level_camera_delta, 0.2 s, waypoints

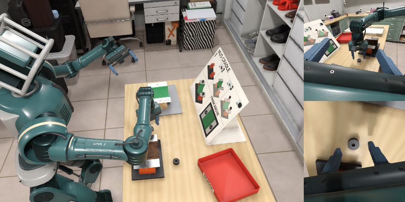R -68 956 834, 4 100 -2, 88 -2 47, 62. L -176 733 1035, 51 7 -86, -83 33 -46, 110. Base. Camera 997, -4 69 73, 100 6 0

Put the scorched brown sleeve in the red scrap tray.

R494443485503593483500 L500500500 B500500500
